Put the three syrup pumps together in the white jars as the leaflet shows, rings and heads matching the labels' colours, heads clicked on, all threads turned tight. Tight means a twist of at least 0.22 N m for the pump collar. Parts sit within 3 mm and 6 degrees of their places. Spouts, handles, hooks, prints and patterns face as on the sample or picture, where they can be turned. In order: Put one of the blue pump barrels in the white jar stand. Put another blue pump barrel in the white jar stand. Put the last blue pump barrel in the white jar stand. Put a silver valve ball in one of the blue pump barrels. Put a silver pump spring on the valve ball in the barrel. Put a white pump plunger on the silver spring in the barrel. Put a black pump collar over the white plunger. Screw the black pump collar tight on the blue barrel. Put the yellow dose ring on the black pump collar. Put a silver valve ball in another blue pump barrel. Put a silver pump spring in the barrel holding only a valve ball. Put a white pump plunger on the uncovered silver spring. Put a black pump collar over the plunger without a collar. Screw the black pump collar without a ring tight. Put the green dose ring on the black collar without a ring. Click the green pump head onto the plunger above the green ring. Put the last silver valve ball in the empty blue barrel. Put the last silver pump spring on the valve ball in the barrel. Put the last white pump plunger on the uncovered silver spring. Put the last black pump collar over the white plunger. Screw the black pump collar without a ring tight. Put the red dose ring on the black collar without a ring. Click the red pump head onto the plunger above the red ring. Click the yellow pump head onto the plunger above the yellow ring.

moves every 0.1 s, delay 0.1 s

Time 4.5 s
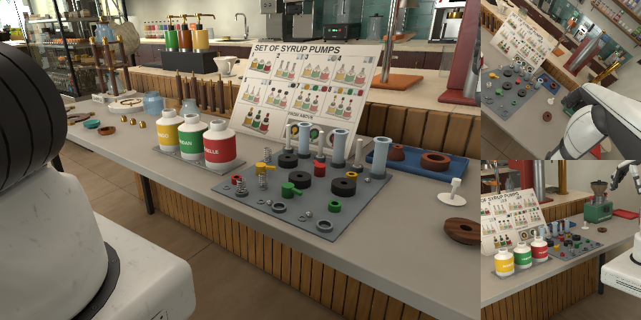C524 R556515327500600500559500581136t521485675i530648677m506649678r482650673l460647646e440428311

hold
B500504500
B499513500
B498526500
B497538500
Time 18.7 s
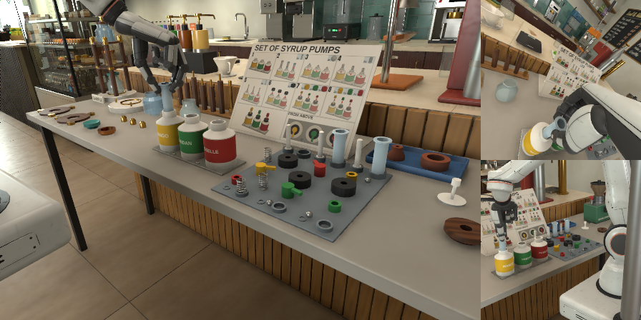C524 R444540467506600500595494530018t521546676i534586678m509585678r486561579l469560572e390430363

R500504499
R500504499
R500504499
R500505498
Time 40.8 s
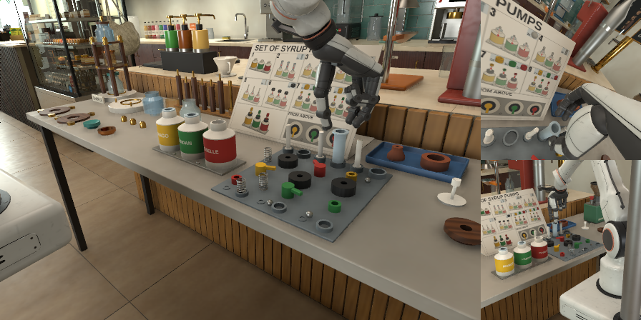C524 R552556424500600500595500530047t521532677i534600678m509601678r486557594l470555585e437448370

R500507498
R500515498501500499500
R500519498
R500515499
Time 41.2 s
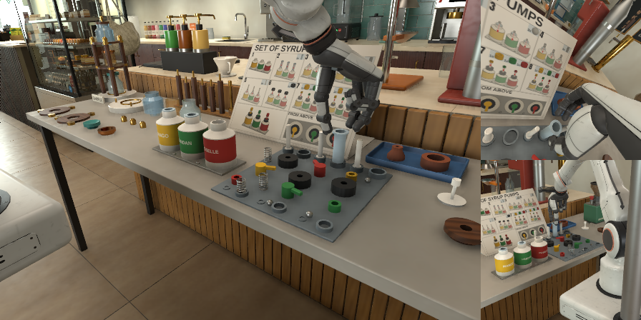C524 R553560424500600500595500530047t521532677i534600678m509601678r486557594l470555585e439449370

R499509500
hold
hold
Rt500504500i500498500m500497500
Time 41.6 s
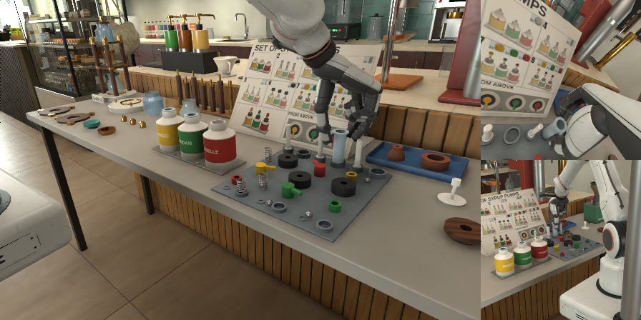C524 R553565424500600500595499530047t521532677i534600678m509601678r486557594l470555585e440451370

Rt500506500i500496500m500495500
Rt500506500i500496500m500495500
Rt500505500i500496500m500495500
Rt500504500i500496500m500495500
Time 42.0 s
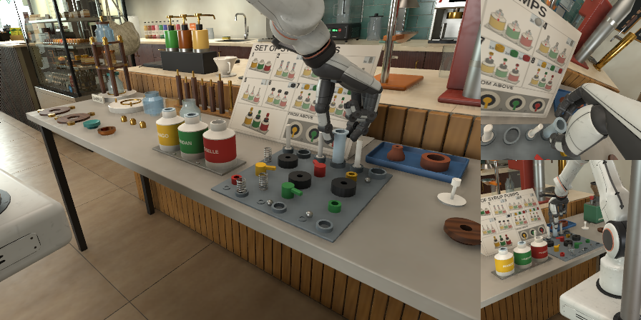C524 R553564424500600500595499530036t522538677i534596678m509596678r486557594l470555585e440450370

Rt500505500i500496500m500495500
Rt500505500i500496500m500495500
Rt500505500i500496500m500495500
Rt500505500i500496500m500495500
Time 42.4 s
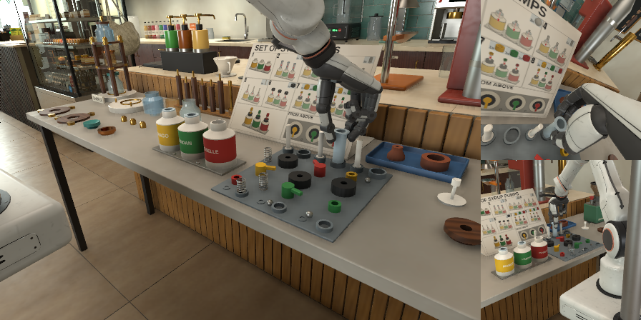C524 R553564424500600500595499530026t522543677i534592678m509590678r486557594l470555585e440450370

Rt500505500i500496500m500495500
Rt500501499i499500500m500499499
Rt500507497i499498499m500497498r500500498l500500499
Rt501513496i499495498m500495497r500500496l501500496
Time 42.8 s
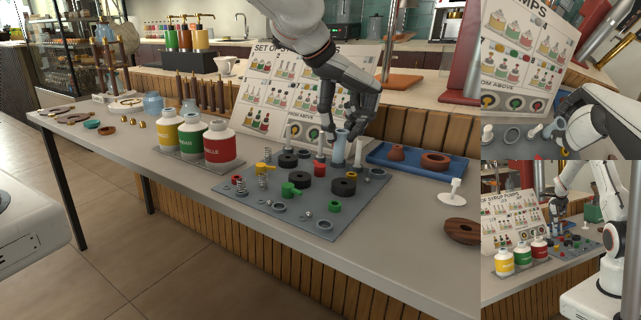C524 R553564424501600500595499530021t522545677i534589678m509587678r486557594l470555585e440450370

Rt501515496i499493498m500493497r500500496
R499497499r500500496l501501496
R498491500r500500496l501501496
R498483501500500501500r500500496
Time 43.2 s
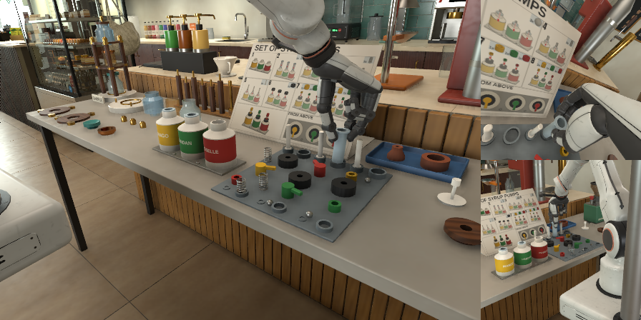C524 R553564424501600500595499530018t522548676i533589678m509586677r486557589l470556580e440450370

R498475501r500501496l500501497
R496469501r500501496l500501497
R490460502500501500500
R482456503500503500500r499501497l500501497
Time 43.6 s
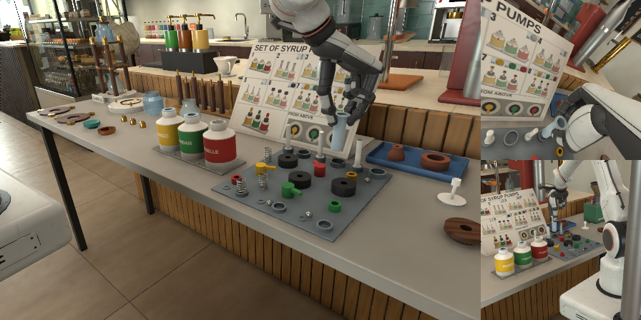C524 R552555424500600500595500530018t522548676i533589678m509586678r487557584l470557576e437447369

R472457504500505500500
R462462506499506500500r499502498l500501498
R456470508499507501500
R453476508499507501500
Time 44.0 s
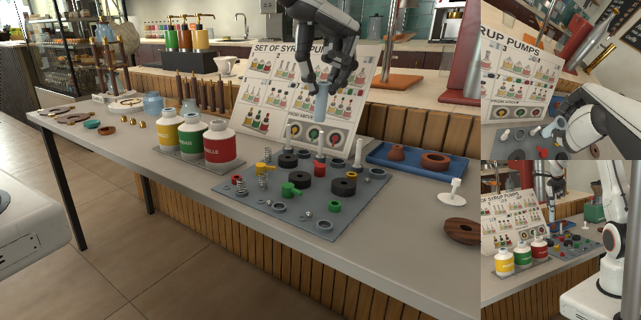C524 R538535426501600501597499522018t522548676i533589678m509586678r486559581l469559573e423438366

R450482508499508501500r500502499l500501499
R447487509500508501500
R447493509500507501500
R446497509499507502500
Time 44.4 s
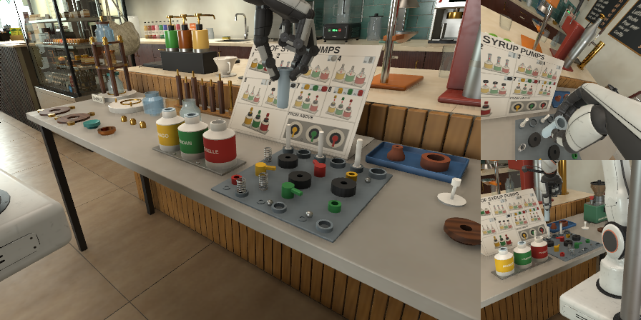C524 R517528429502600501599498511018t522548676i533589678m509586678r486561580l469560572e407432361

R446501509499507502500
R447504509499506502500
R450508509499504502500
R455512508500502502500
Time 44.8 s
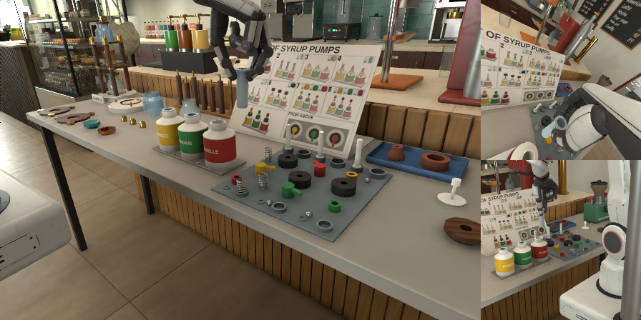C524 R494529433502600500600498501018t522548676i533589678m509586678r486561580l469560572e395429356

R467514505
R481513502
R492509501
hold
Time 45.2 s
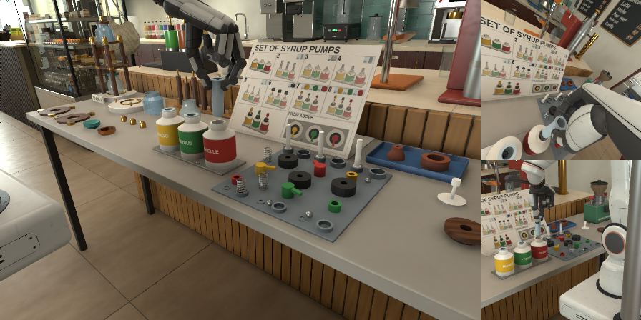C524 R481534434501600500600499500018t522548676i533589678m509586678r486561580l469560572e391428353

hold
hold
hold
hold
hold
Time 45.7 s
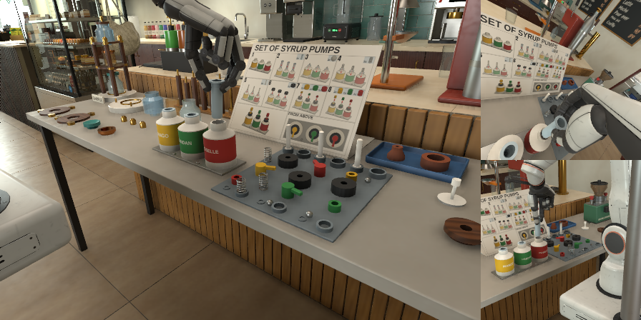C524 R481535434500600500600500500018t522548676i533589678m509586678r486561580l469560572e392428353

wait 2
R500500499
R499501499500500499500
R499502498499500498500
R499501499499500498500
R499501499500500498500
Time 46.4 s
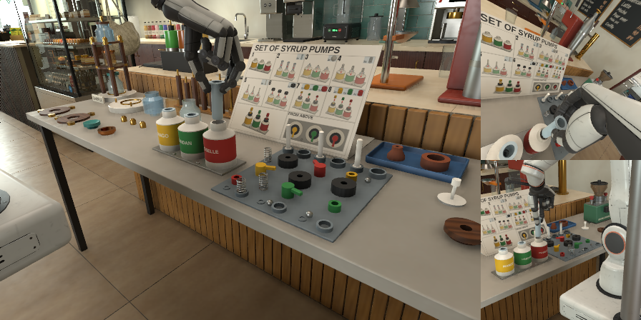C524 R481535434501600500600499500018t522548676i533589678m509586678r486561580l469560572e392428353

R498501499500500498500
R498501499500501498500
hold
R499501499499500498500t500512497m499493498
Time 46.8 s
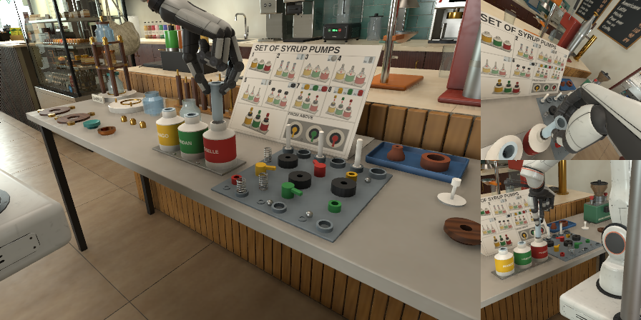C524 R481536434504600499600495499018t522548676i533589678m509586678r486561580l469560572e391428353

R498501499
R498503499500500499500
R500504499
R500505499
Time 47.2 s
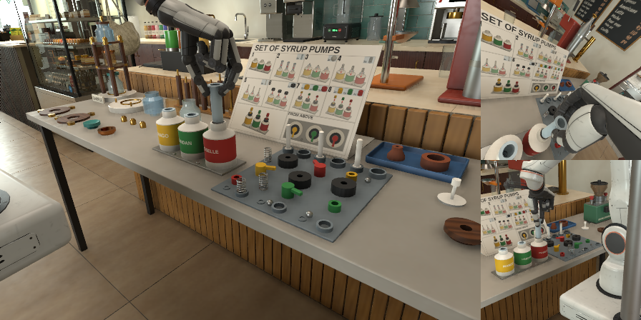C524 R480537434507600499600493499018t521548676i533589678m509586678r486561580l469560572e391428353

R500505499
R500504499
R500504499
R500505499
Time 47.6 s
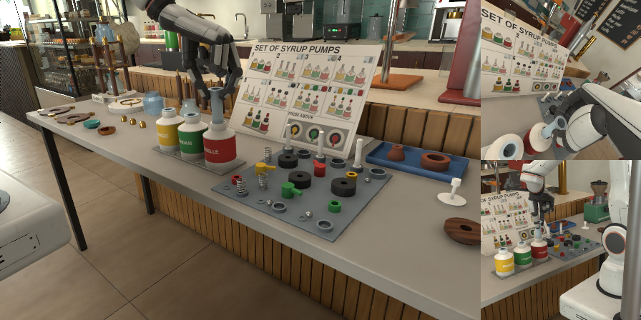C524 R480539434506600499600494499018t521548676i533589678m509586678r486561580l469560572e392428354

R500505499
R500505499
R500504500
R499504500
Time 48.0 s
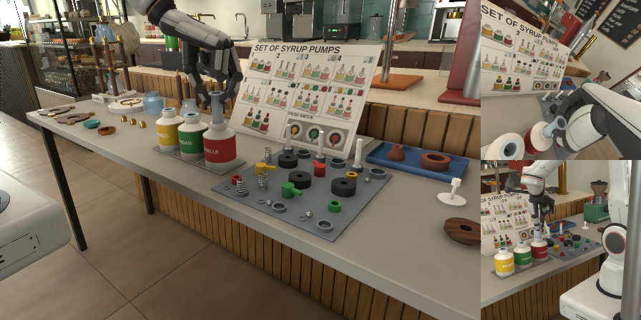C524 R481542434506600499600494499018t521548676i533589678m509586678r486561580l469560572e392429355

R499505499
R500505499
R500505499
R500504499
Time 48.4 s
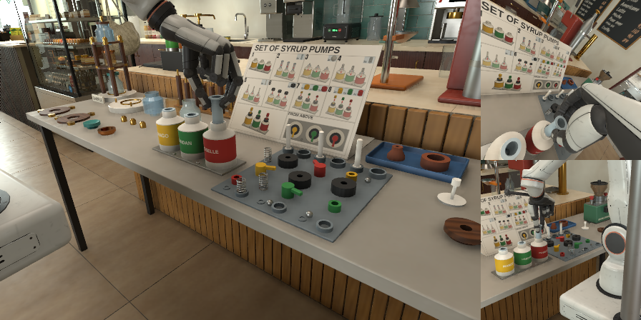C524 R480544434506600499600494499018t521548676i533589678m509586678r486561580l469560572e393429356

R500504499
R500505499
R500505499
R500505499
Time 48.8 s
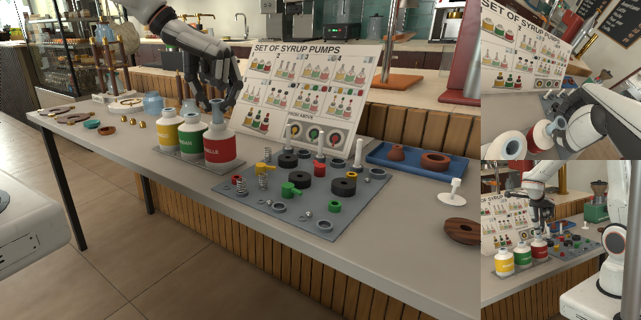C524 R480546434506600499600494499018t521548676i533589678m509586678r486561580l469560572e394429357

R499504500
R499505500
R500504499
R500504499
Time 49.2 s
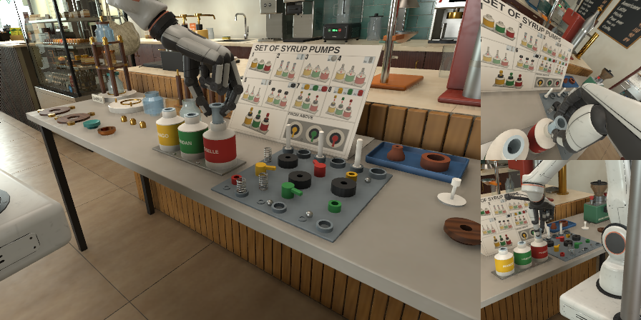C524 R480548434506600499600494499018t521548676i533589678m509586678r486561580l469560572e395429358

R500504499
R500505500
R500505499
R500505499
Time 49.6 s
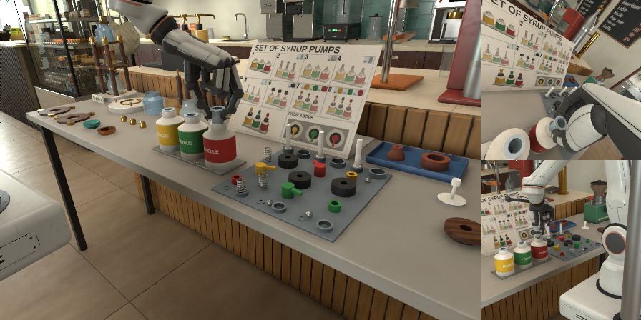C524 R481551434507600499600493499018t521548676i533589678m509586678r486561580l469560572e395429360

R500504499
R499503499
hold
hold
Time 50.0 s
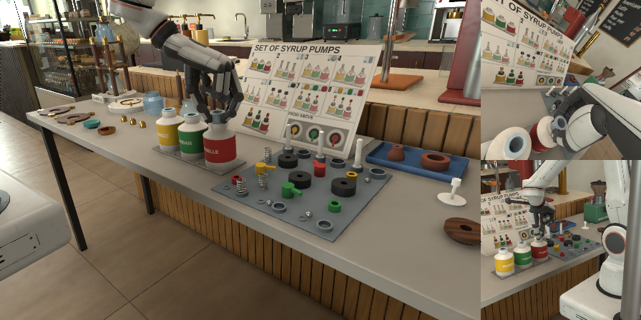C524 R480553434506600499600494499018t521548676i533589678m509586678r486561580l469560572e396430361

Rt501509498i500495499m500495498
Rt500503499i500498499m500498499
R500500499t500499500i500501500m500501500
Rt500499500i499502500
Rt500499500i500502500m500502500
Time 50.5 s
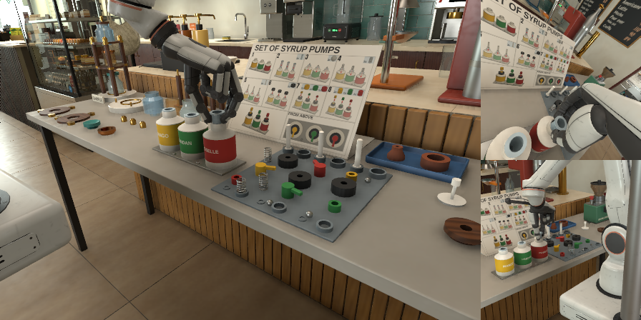C524 R480553434507600499600493499020t521546677i534589678m509586678r486561580l469560572e396430361

Rt500498500i500503500m500503500
Rt500494500i500506500m500508500r500499502l500499502
Rt500489500i500511500m500515500r500498506
Rm500512500r500498505l501497507
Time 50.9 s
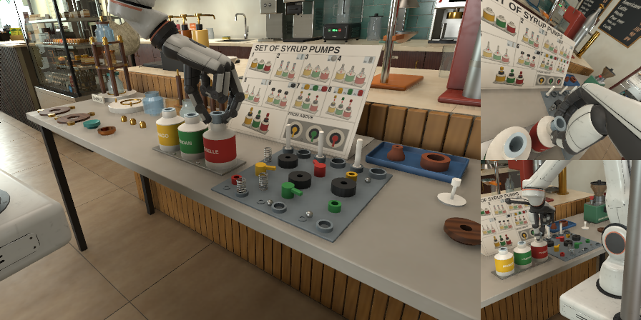C524 R480553434507600499600493499027t521543677i534593678m509590678r486560580l469560572e396430361

Rt500494500i500504500m500505500r500498509l502496506
Ri500499500m500499500l501498507
Rr500499506l501499505
Rl500501504
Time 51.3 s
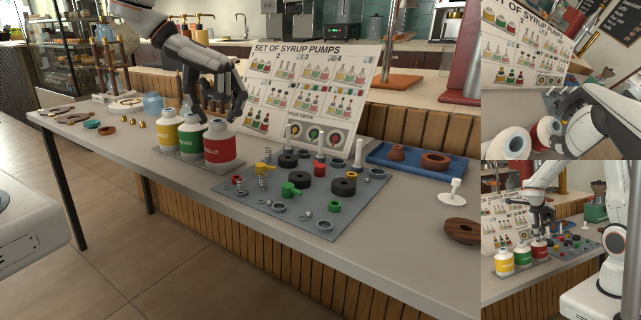C524 R480553434506600499600493499046t521534677i534601678m509601678r486557590l470555580e396430361

R500500500r500500502l500500502
hold
Rl501500501
R500500499
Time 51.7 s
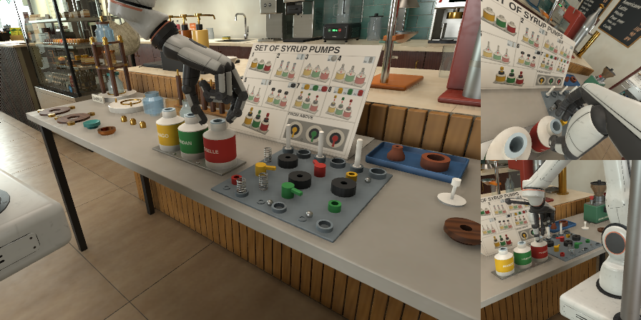C524 R480553434507600499600493499045t521533677i534600678m509600678r486557594l470556585e396430361

hold
R500498499
R500491499
R500483499
R499480499
R499482499
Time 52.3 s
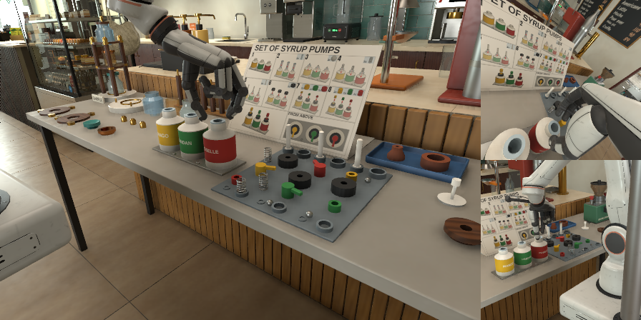C524 R481551434507600499600493499045t521533677i534600678m509600678r486557594l470556585e395429359

R500489500
R500496500
hold
hold
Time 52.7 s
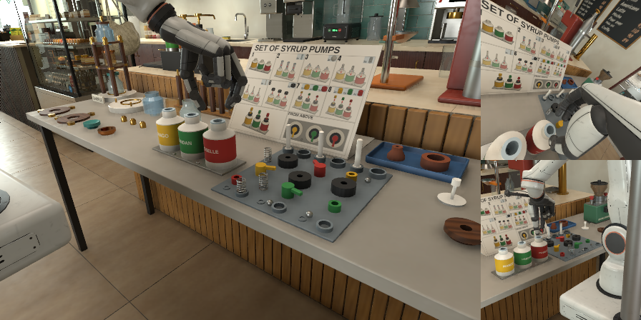C524 R480545434507600499600493499045t521533677i534600678m509600678r486557594l470556585e393429357

Rt500498500i500502501m500499500
Rt500488502i498514503m499489495
Rt500471503i494530503m499473470
Rt501461500i492536500m500465444
Rt501465496i492532495m501478442
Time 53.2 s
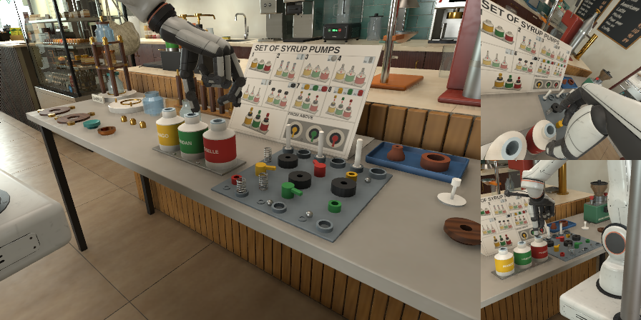C524 R480545434506600499600493499067t521511680i530624681m508576656r486557594l470556585e393429357

Ri497517496m500492468
Ri496507497m501499486
Rm501500494
hold
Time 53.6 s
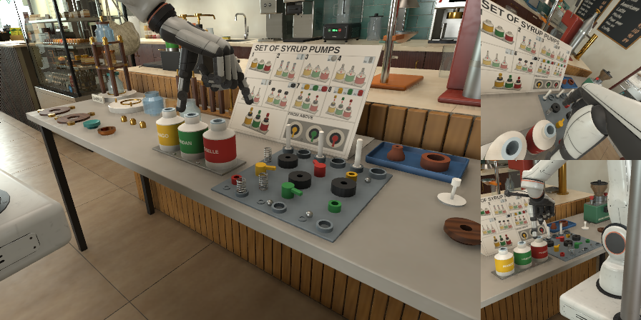C524 R480545434507600499600493499098t522485675i523647676m508561609r486557594l470556585e393429357

Rm500500498
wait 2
R501499498t500501500i500498501
R504495494t500506501i500487502
R507493488500499500500t500511501i500482502
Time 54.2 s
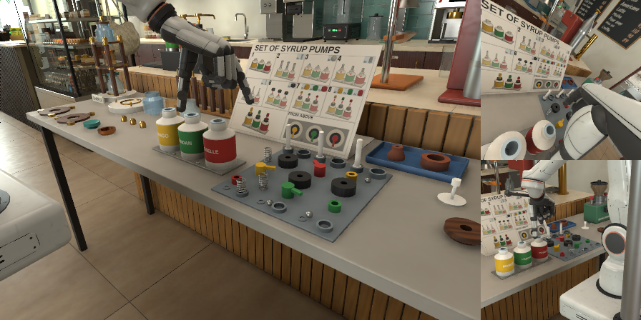C524 R481544433506600499600494499097t522485675i521647677m509562606r486557594l470556585e393429357

R514497477500496500500t500515501
R521503466500493500500t499513501i500489500
R525507461500489501500t499513500i500489500
R525509461500486501500t500512500i500489500
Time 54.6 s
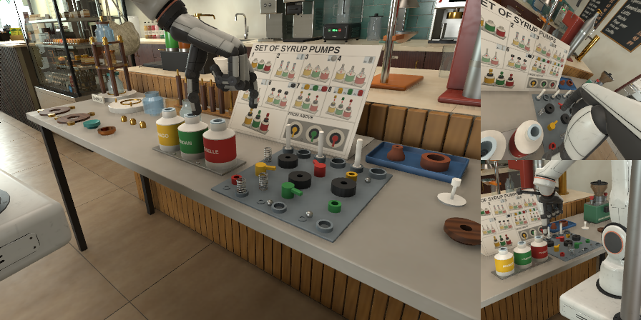C524 R488544423506600499600494508070t521502677i521626678m509562606r486557594l470556585e392428352

R520509467501486500500t500510499i500489499
R516508473501487500500t500510500i500489492
R513506478500489500500t500509498i500488485
R510504484500492500500t500510493i502488481
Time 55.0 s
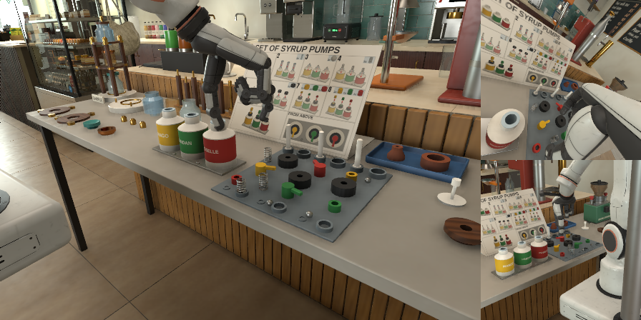C524 R496548411504600501596496526051t521514676i522612676m509562606r486557594l470556585e392428349

R507503488500494500500t501511485i502490487
R506503489500494500500t501508486i502490494
R506503490500494500500i501491499
R507503490500494500500t501506492i501495500
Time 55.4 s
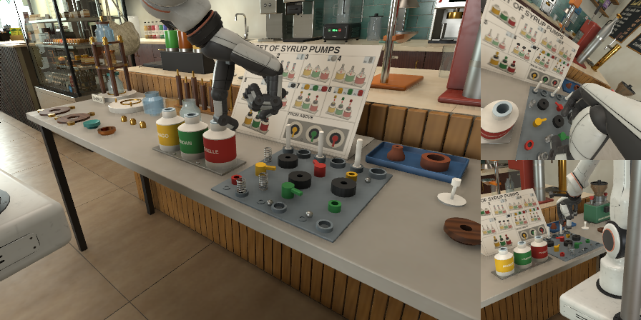C524 R501551405503600501592497538027t523529661i524595657m509562605r486557594l470556585e394428350

R506504489499494500500t502511494i501495500
R506503490499494500500i501496500
R506504490500494500500t501507499i500496500
R506504490500494500500
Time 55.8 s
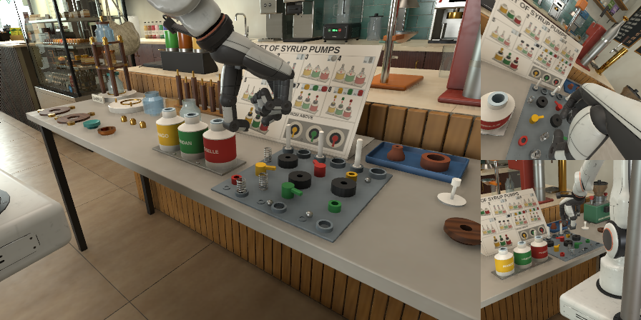C524 R503552401503600500589497545015t524539655i525589657m509561605r486557594l470556585e396429350

R506504490500494500500
R506504489500493500500t500502500
R508507486500491500500t500502500
R511508483500489500500t500503500
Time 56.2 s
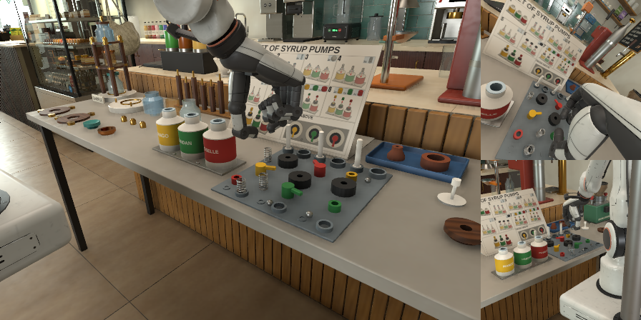C524 R507555396502600501583498555010t524543655i525588657m509561605r486557594l470556585e400429350

R514510480500487501500t500500499i500498499
R517513475500485501500t500501500i500500499
R519518470499484501500t500501500
R521522466499484500500
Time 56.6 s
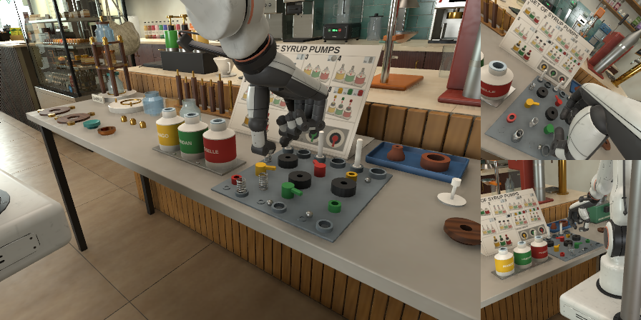C524 R514560387501600501570499571009t524544655i525588656m509561605r486557594l470556585e411432349

R521525467500486500500t500501500
R519528469500490500500
R514528476499494500500
R508523485
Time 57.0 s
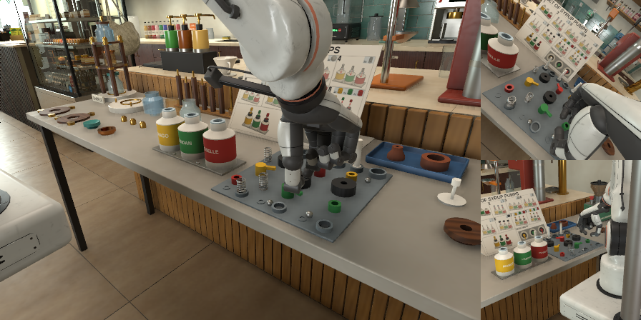C524 R522570375500600501556499583008t525545655i525588656m509561605r486557594l470556585e429439345

R503515494
R501506499
hold
hold
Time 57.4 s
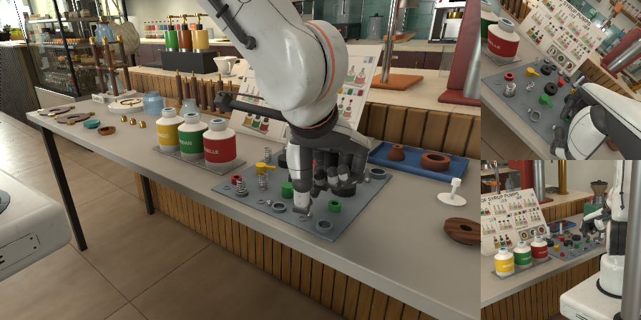C524 R525577371500600500554500584008t525545655i525588656m509561605r486557594l470556585e436443343

hold
hold
R498498501
hold
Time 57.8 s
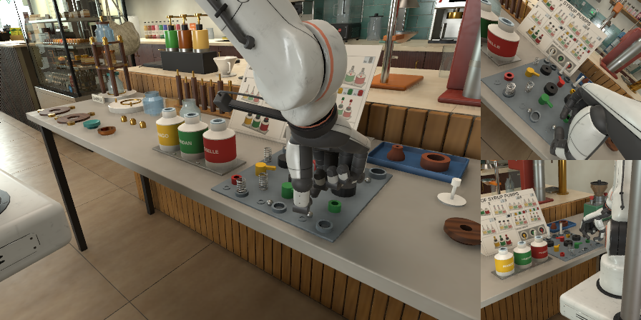C524 R525577371500600500555500584008t525545655i525588656m509561605r486557594l470556585e436443343

hold
hold
R499500500
R499502500
R499504500
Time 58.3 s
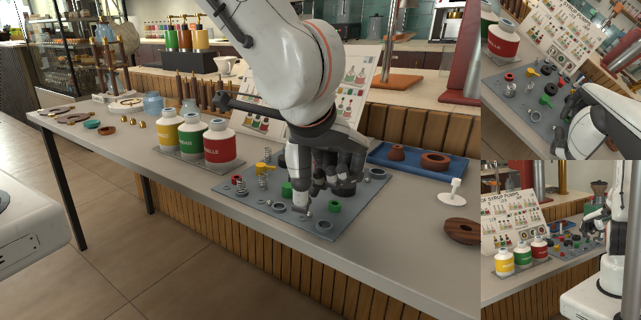C524 R525577371500600500555500584008t525545655i525588656m509561605r486557594l470556585e435443343

R499505500
R499505500
R500504500
R500504500
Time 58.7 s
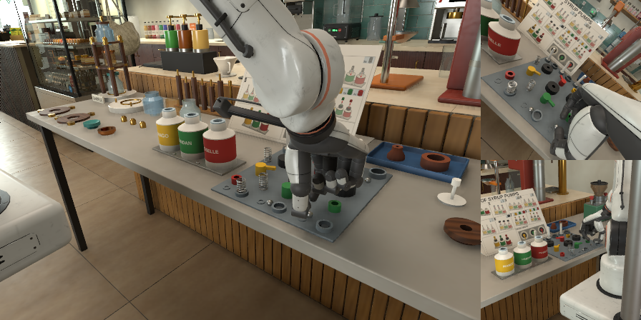C524 R525579371500600500555500584008t525545655i525588656m509561605r486557594l470556585e437444343

R500504500
R499504500
R499504500
R499505500501501501500
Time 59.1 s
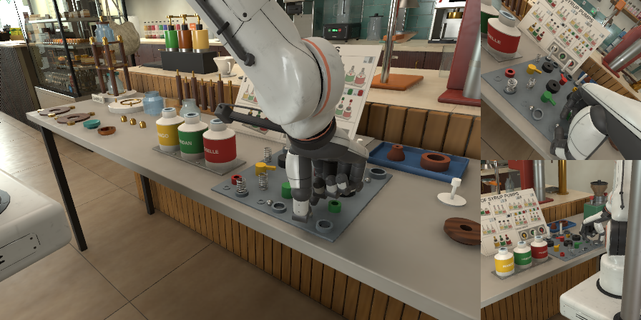C524 R525582371500600500555500584008t525545655i525588656m509561605r486557594l470556585e438445343

R499505500
R499504500500500500500
R499504500
R499504500
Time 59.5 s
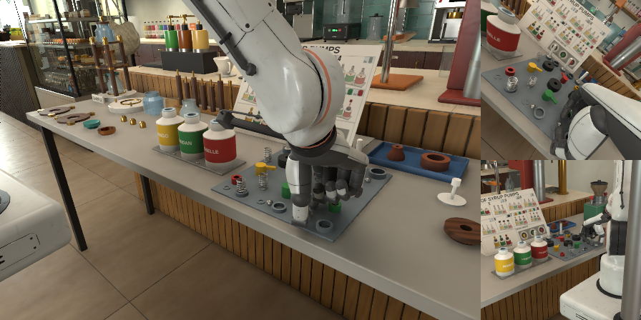C524 R525584371499600500555500583008t525545655i525588656m509561605r486557594l470556585e440446343

R499504500
R499504500
R499499500
hold
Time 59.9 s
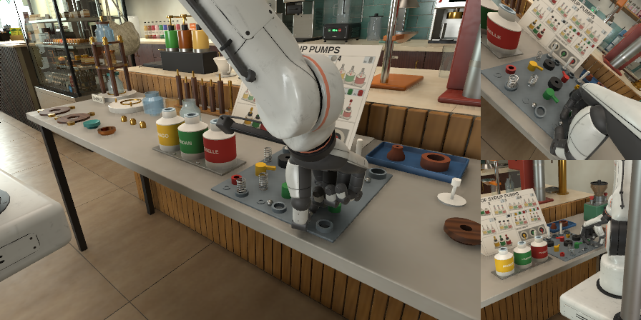C524 R525586371499600500555500583007t525546654i525588656m509561605r486557594l470556585e441446343

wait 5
R499500500t500502500i500498500
Rt500504500i500496500
Rt500504500
Rt500499500i501495500
